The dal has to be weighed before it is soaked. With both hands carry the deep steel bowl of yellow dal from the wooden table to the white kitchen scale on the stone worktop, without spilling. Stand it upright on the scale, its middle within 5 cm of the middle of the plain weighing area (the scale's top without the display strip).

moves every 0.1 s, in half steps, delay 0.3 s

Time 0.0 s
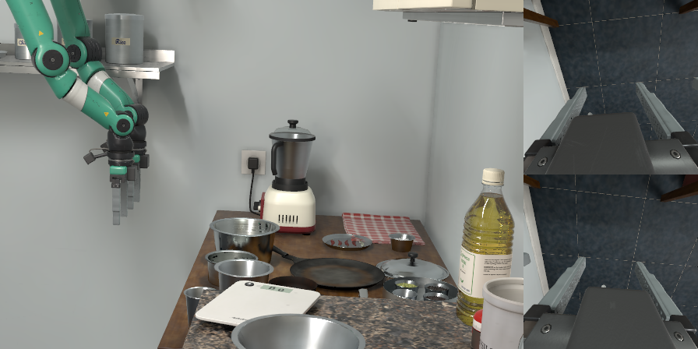C511 R413634782500600500496500400080e372530767 L414635828500600500496500400080e375530846

hold
B505500500
B518499500
B535498500
B547498500
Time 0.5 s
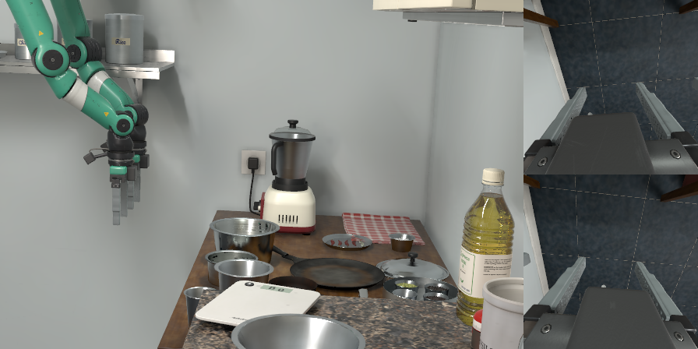C511 R413634782500600500496500400080e372530767 L414635828500600500496500400080e375530846

B551498500
B544499500
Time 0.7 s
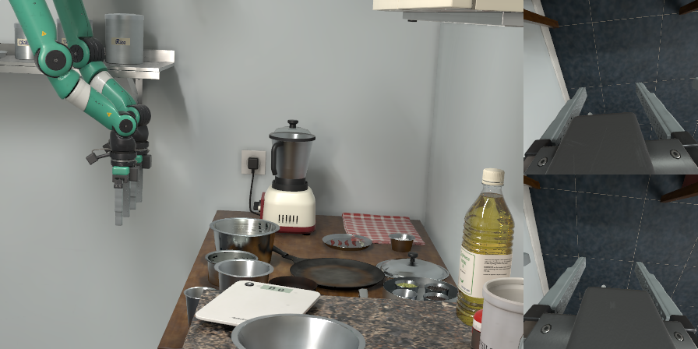C511 R416634782500600500496500400080e374530767 L418635827500600500496500400080e377530846

B530499500
B513499500
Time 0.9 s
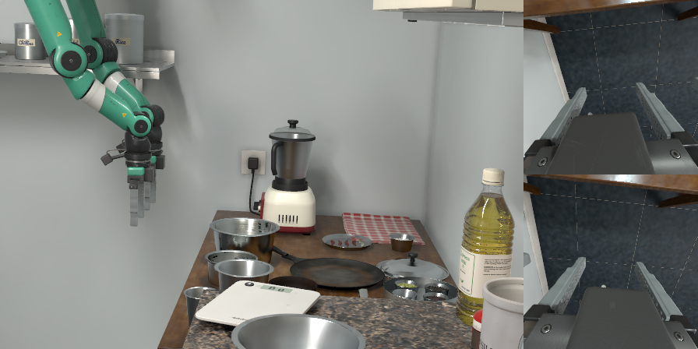C511 R427634781500600500496500400080e383530766 L428635826500600500496500400080e386530845

hold
hold
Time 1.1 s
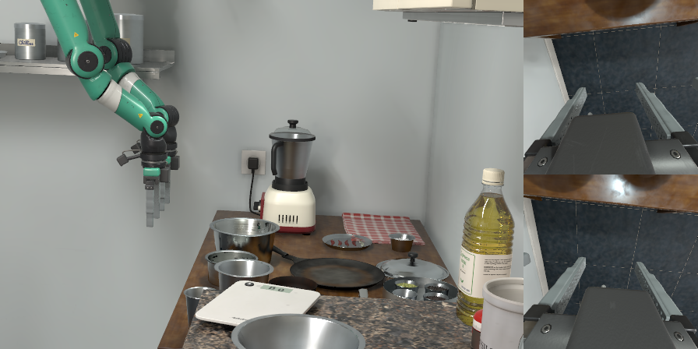C511 R436634780500600500496500400080e393530765 L438634826500600500496500400080e396530844

hold
hold
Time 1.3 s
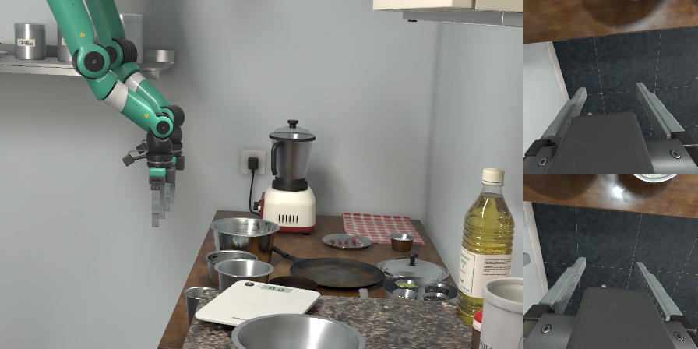C511 R438634780500600500496500400080e397530765 L440634826500600500496500400080e400530844

hold
R510496501500500497466 L508496500500500497466
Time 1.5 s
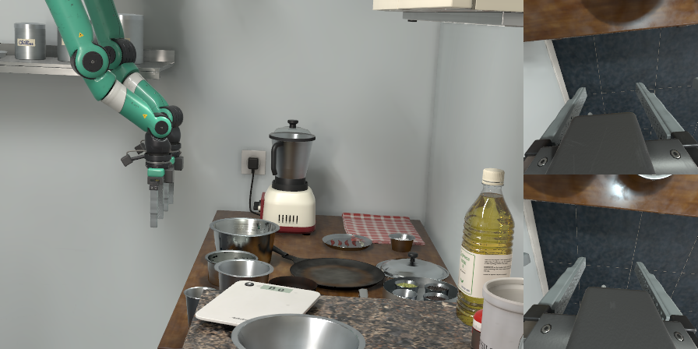C511 R437634780500600500496500400080e396530765 L439635825500600500496500400080e399530844

R521492503500500492500 L523492499500500492500
R544480505500502482500 L545480497498498482500
R563468505501502472500 L565468496496498472500
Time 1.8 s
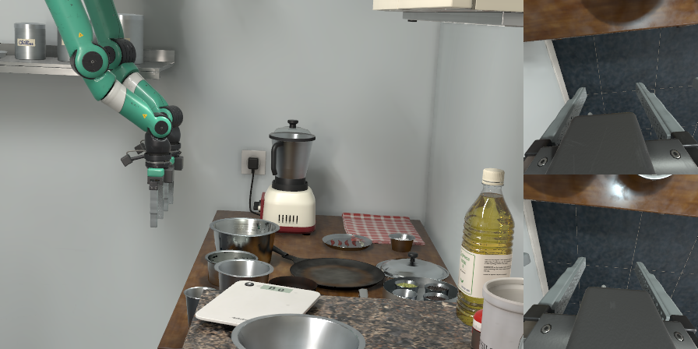C511 R437634780500600500496500400080e396530765 L439635825500600500496500400080e399530844

R581448505504502463500 L582448498494498462500
R591432503503502457500 L591432501493498456500
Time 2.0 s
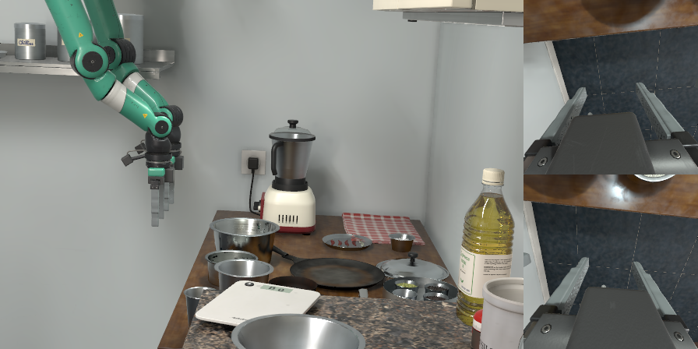C511 R437634780501600500496500400070e396530765 L439634825501600500496500400080e399530844

R594418503503502452500 L594416503493498454500
R592410502503504452500 L592408505493496451500
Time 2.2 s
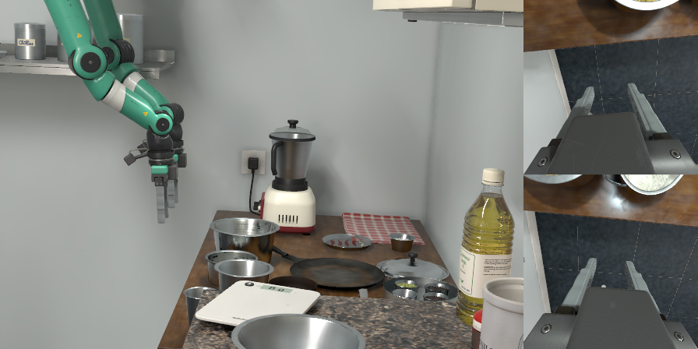C511 R442632781508600500495500400046e394531764 L444632825508600499496499400047e397531845

R594408503503504449500 L594408503493496451500
R596410503503504449500 L596410503493496451500
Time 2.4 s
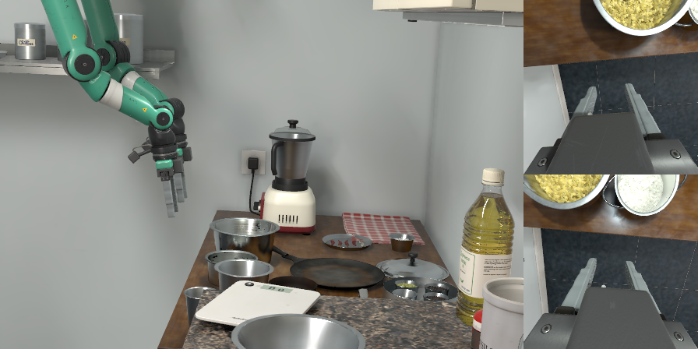C511 R447629781516599501495502400046e391532763 L449629825516599497496498400046e394532847

R599414503503502449500 L599414500493498451500
R599416503501502450500 L599414500493498451500
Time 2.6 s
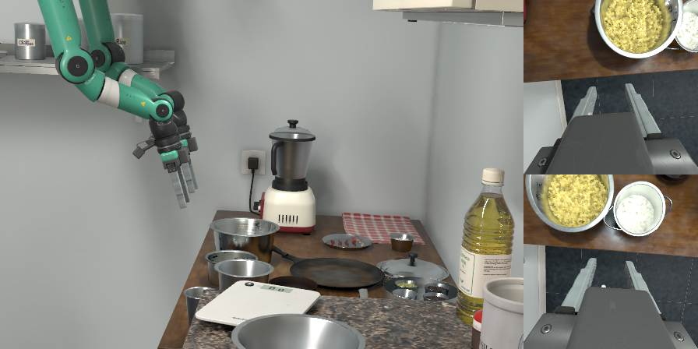C511 R457620781531595502494504400046e387533761 L459620825531595495497496400046e390533849

R598416504503502452500 L599414500493496451500
R598414504503504452500 L601414501493496451500
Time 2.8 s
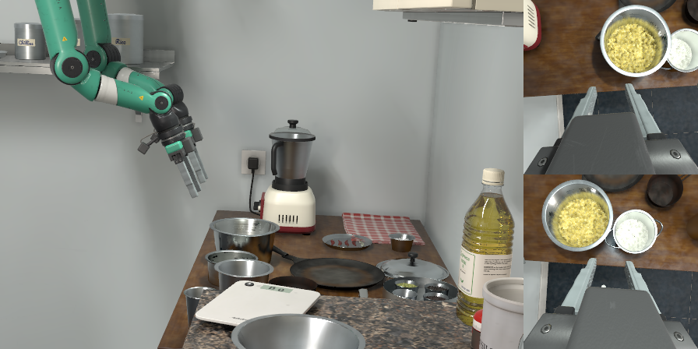C511 R464613782544590502494506400046e385534761 L466613825544590494497494400046e387534850

R595414505503504452500 L598414502493496451500
R592418505503504452500 L592416502493498454500
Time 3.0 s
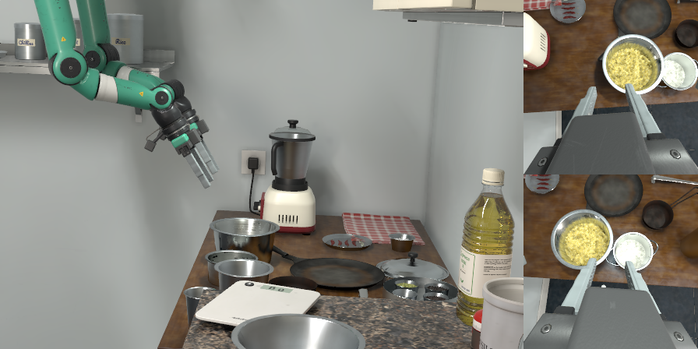C511 R472606782556583503494507400046e384534760 L474606825555583492497493400046e386534851

R582426504503502457500 L579426501495498458500
R570436503502502464500 L567438500495498463500
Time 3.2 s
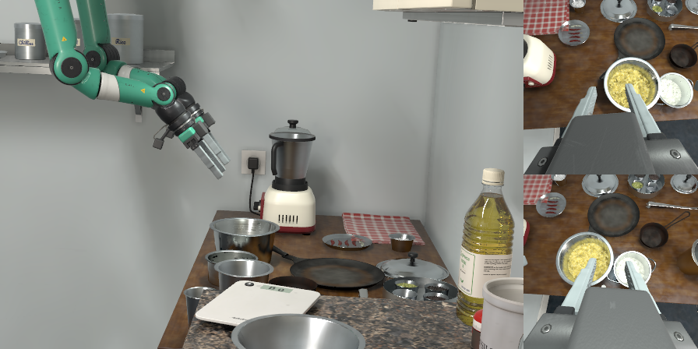C511 R480599782566575503494509401046e385534761 L482599826566575492497491400046e387534851

R550454501501500474500 L548454500497498473500
R533468502500500482500 L533468500498500482500
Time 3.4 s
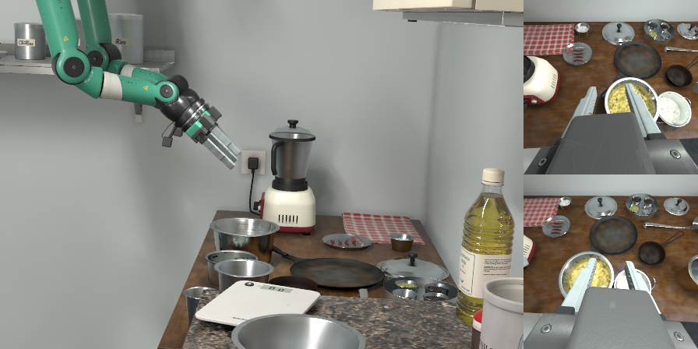C511 R486594782573568502494510401046e386533761 L488594826573568491497490401046e388534850

R516484501 L518482500498500490500
R507492501
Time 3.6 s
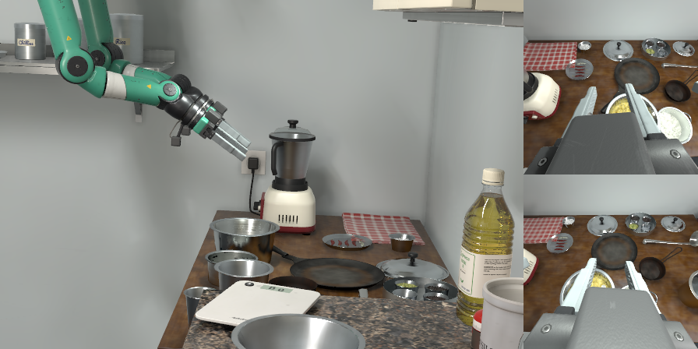C511 R494587783582557502495512401046e388533762 L496587826582557490496489401046e390534850

hold
hold
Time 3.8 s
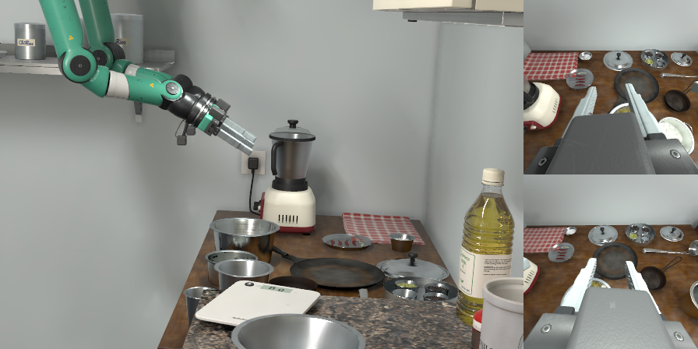C511 R497584783586552503496512401046e390532762 L499584826585552490496488401046e391533850

hold
hold
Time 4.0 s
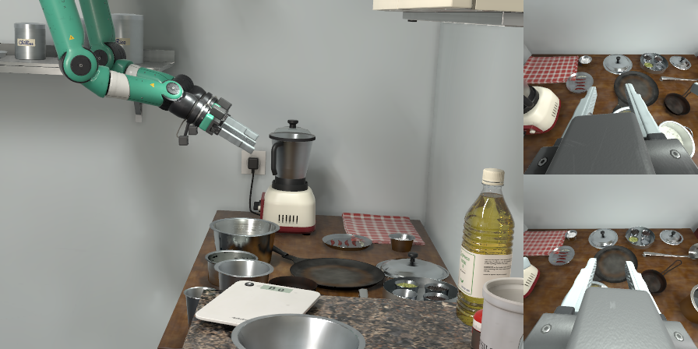C511 R498583783586550503496512401046e390532762 L500583826586550490495488401046e391533850

R500506500 L500506500
R500516500e500516500 L500516500e500516500
R500530500e500530500 L500530500e500530500
R500544500e499546499 L500544500e500546500
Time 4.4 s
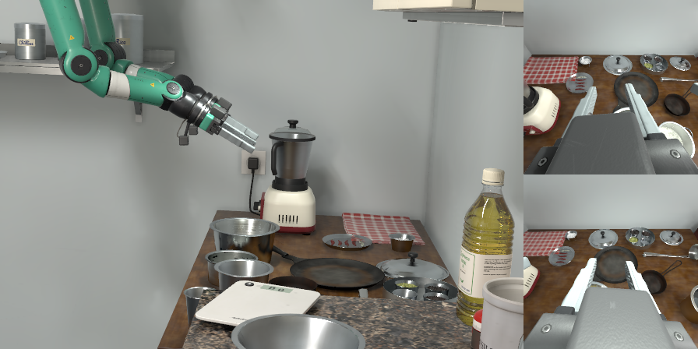C511 R498583783587550503496512401046e390532762 L500583826586550490495488401046e391533850

R499556499e500552500 L500556500e500552500
R500568500e504554501 L500568500e504554498
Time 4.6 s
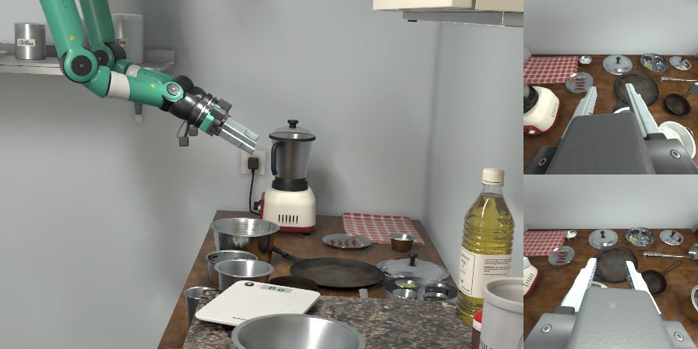C511 R498584783587550503496512401046e390532762 L500584826586550490495488401046e392533850

R500566500e504556501 L500566500e504556498
R500560500e501556501 L500562500e501556499
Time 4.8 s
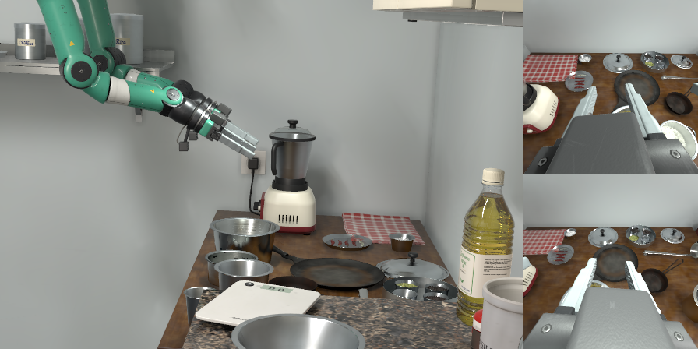C511 R498588783587550503496512401046e390536762 L500588826586550490495488401046e392537850

R500556500e500556500 L500556500e500556500
R500556500e500556500 L500556500e500556500
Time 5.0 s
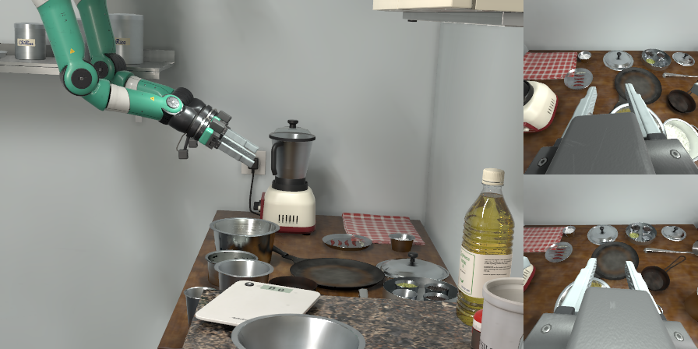C511 R498593783587550503496512401046e390540762 L500593826586550490495488401046e392541850

R500558500e501556501 L500558500e500556500
R500556500e500556500 L500556500e500556500
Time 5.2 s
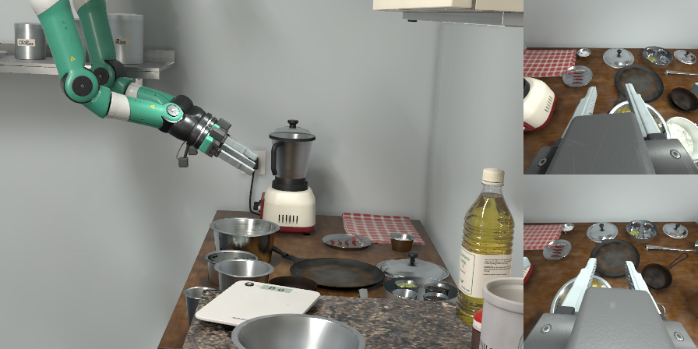C511 R498598783587550503496512401046e391545763 L500598826586550490495488401046e392545849

R500556500e500556500 L500556500e500556500
R500556500e500556500 L500556500e500556500
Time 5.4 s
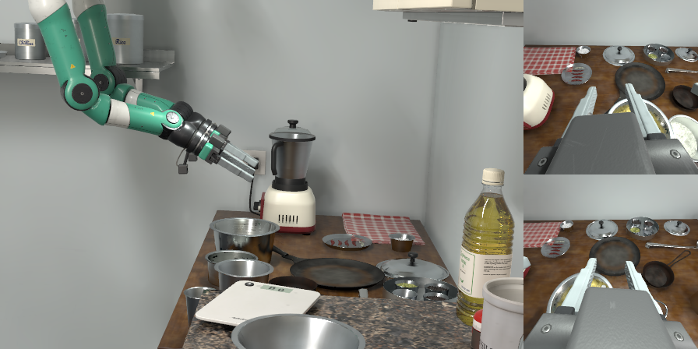C511 R498603783587550503496512401046e391549763 L500603826586550490495488401046e392550849

R500554500e500556500 L500554500e497556500
R500554500e500556500 L500554500e497556500
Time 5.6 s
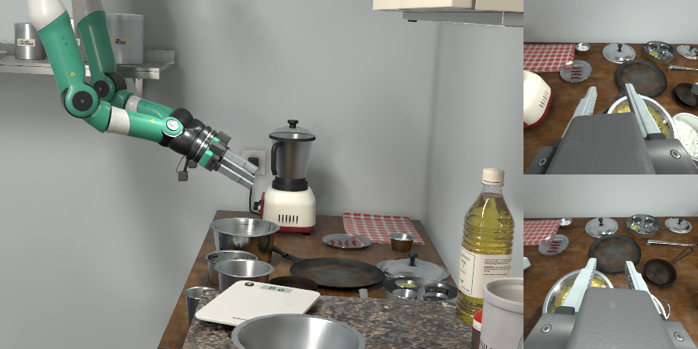C511 R498607783587550503496512401046e391554763 L500607826586550490495488401046e392554849

R500556500e500556500 L500556500e500556500
R500556500e500556500 L500556500e500556500
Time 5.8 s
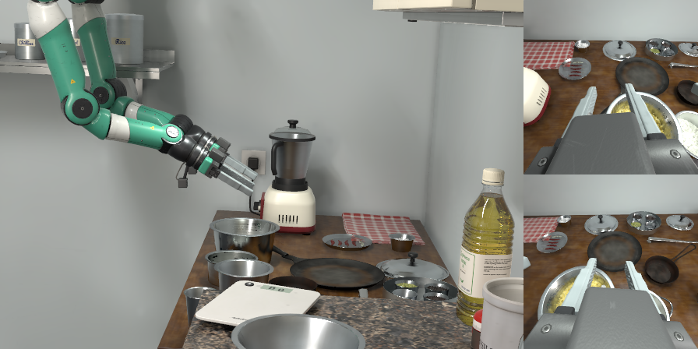C511 R498612783587550503496512401046e391558763 L500612826586550490495488401046e392559849

R500556500e500556500 L500556500e500556500
R500554500e500556500 L500554500e500556500
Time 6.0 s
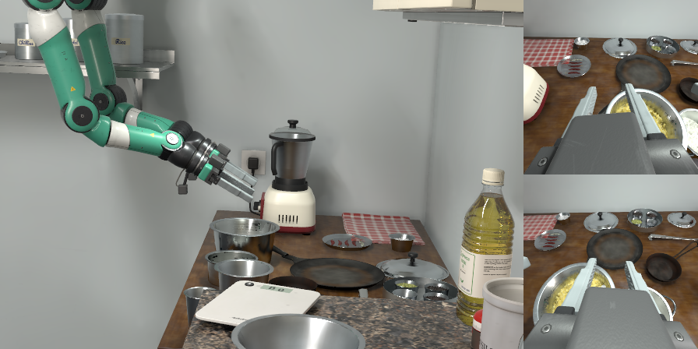C511 R498616783587550503496512401046e391562763 L500616826586550490495488401046e392563849

R500554500e500556500 L500554500e500556500
R500552500e499556499 L499554499e497556500
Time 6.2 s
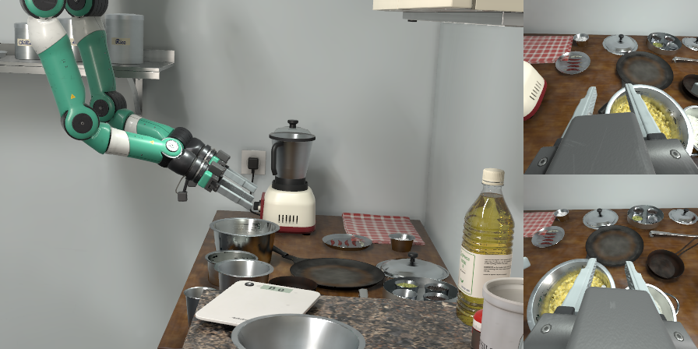C511 R498621783587550503496512401046e391567763 L500621826586550490495488401046e392568849

R500546500e496558499 L500546500e496558502
R500536500e496550499 L500536500e496548502
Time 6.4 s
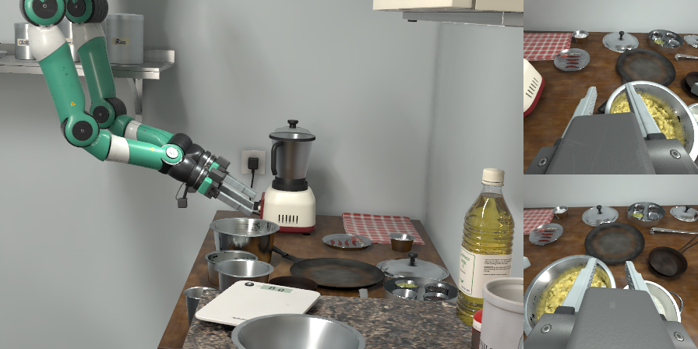C511 R498625783587550503496512401046e391571763 L500625826586550490495488401046e392572849

hold
L500508500
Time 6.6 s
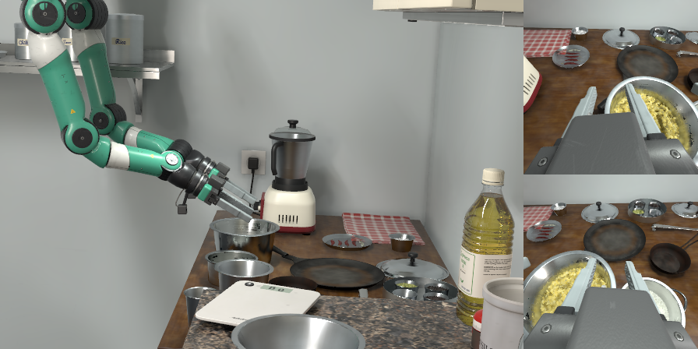C511 R498628783587550503496512401046e391576762 L500628826586550490495488401046e392577849

hold
hold
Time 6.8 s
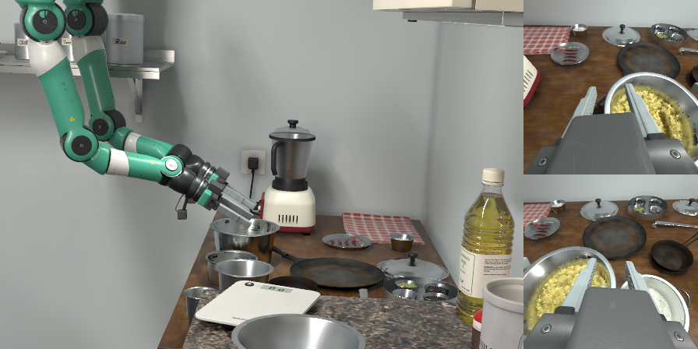C511 R498632783587550503496512401046e390581762 L500632826586550490495488401046e392581850

R500518500 L499518499
R501534499 L501534499
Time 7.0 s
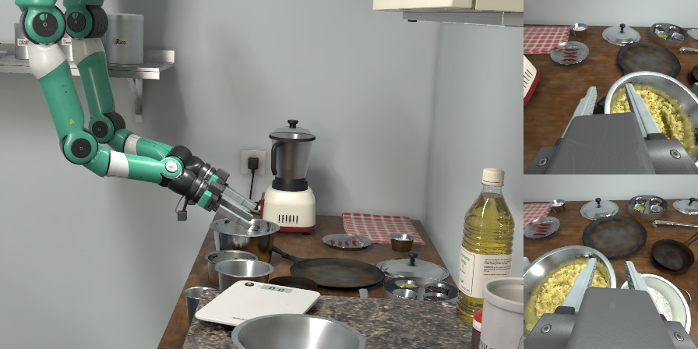C511 R498633783587550503496512401046e390582762 L500633826586550490495488401046e391583850

R501554499 L501554499
R501564499 L501564499
R499560499500500500500 L500560500500500500500
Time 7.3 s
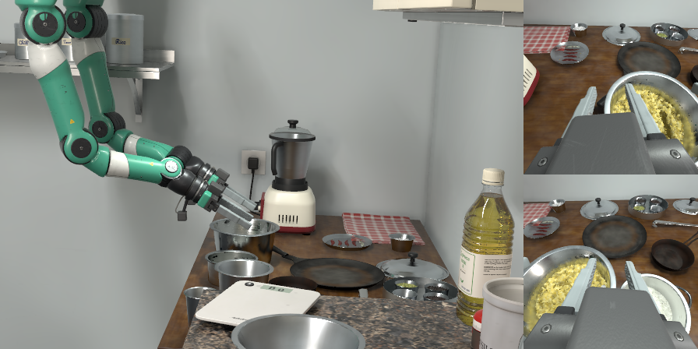C511 R498633783587550503496512401046e390582762 L500633826586550490495488401046e392583850

R499548501 L500548497
R499530501 L498530496
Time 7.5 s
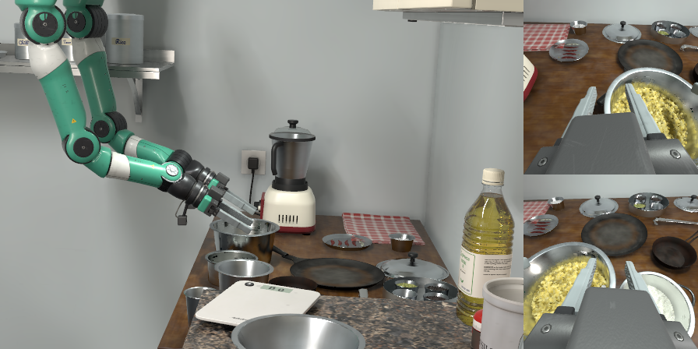C511 R499637783587550502496512401046e392582763 L500637826586550490495488401046e393583849

hold
hold
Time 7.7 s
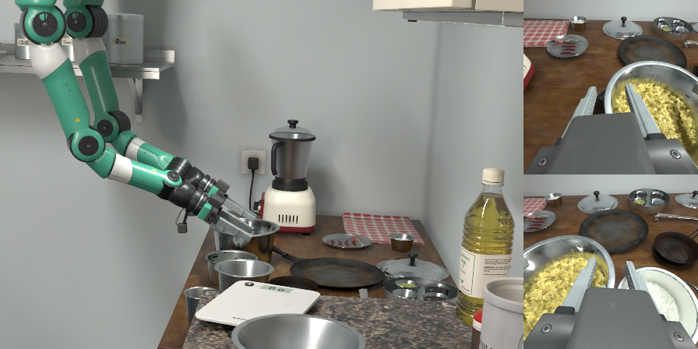C511 R499642783587550502496512401046e395580764 L501642826586549490496488401046e396582848

hold
L500500500
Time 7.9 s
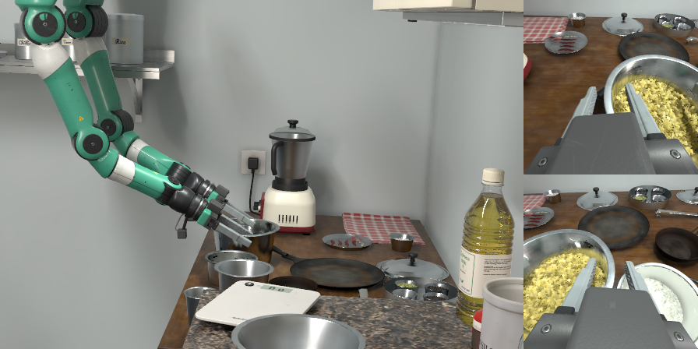C511 R498645783587550502496512401046e397580765 L500645826586549490495488401046e398581847

hold
hold
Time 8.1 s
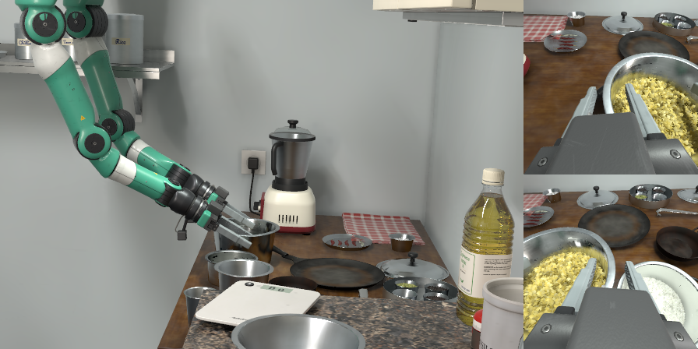C511 R498646783587550502496512401046e398579765 L500646825586549490495488401046e399581847

hold
R500500500500500500460 L500500500500500500460
